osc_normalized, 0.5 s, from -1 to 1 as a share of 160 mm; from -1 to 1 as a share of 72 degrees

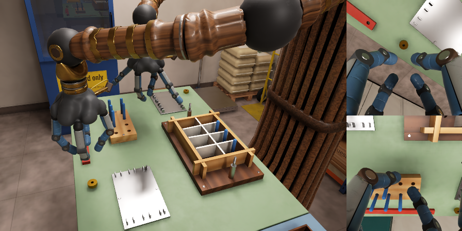R 599 -124 1012, -1 1 -100, 71 71 0, 24, tips 0 -22 179, 138 0 164, 0 22 179, -146 0 158. L 842 125 1007, -1 0 -100, -99 13 1, 41, tips 0 30 179, 31 0 179, 0 -30 179, -31 0 179. Base. Camera 829 722 1475, -32 -78 -53, -94 35 5

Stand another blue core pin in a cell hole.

[0.453, -0.329, -0.095, 0.000, 0.000, 0.000, 0.76, 0.000, 0.000, 0.000, 0.000, 0.000, 0.000, 0.000, 0.000, 0.000, 0.000, 0.000, 0.000, 0.000, -0.002, 0.000, 0.000, 0.000, 0.000, 0.58, 0.000, 0.000, 0.000, 0.000, 0.000, 0.000, 0.000, 0.000, 0.000, 0.000, 0.000, 0.000, 0.000, 0.000, 0.000]
